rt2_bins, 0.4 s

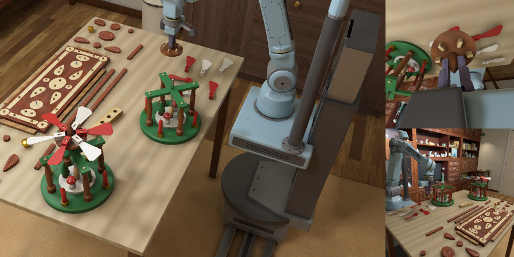R 485 102 175, 0 0 -100, 1 -100 0, 14. Base. Camera -42 1494 1163, 20 -69 -69, -93 -35 8

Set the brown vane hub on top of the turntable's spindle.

0 109 205 169 128 128 128 255 128 128 128
